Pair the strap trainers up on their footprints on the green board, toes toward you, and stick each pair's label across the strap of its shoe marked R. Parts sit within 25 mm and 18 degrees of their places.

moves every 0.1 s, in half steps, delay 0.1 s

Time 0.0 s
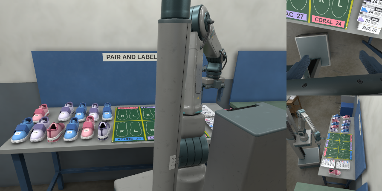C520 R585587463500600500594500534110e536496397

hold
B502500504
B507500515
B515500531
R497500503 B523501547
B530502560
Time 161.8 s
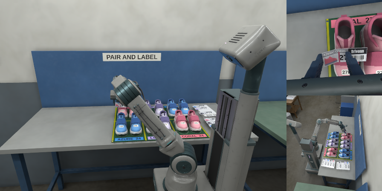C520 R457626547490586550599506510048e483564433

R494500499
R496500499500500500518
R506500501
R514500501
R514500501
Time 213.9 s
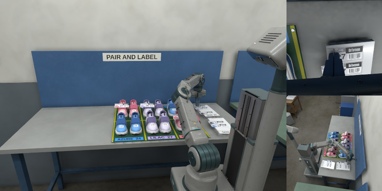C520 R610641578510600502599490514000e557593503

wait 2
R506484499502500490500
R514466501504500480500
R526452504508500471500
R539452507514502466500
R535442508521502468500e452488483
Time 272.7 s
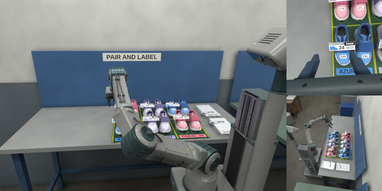C520 R463599483489585551599506513066e496588378

hold
hold
hold
hold
hold
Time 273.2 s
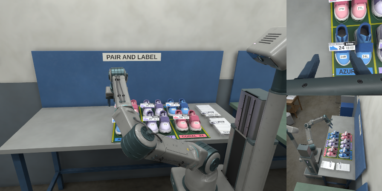C520 R463599483489585551599506513066e496588379

hold
hold
hold
hold
hold
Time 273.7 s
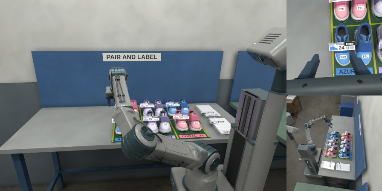C520 R463599483489585551599506513066e496588379

done
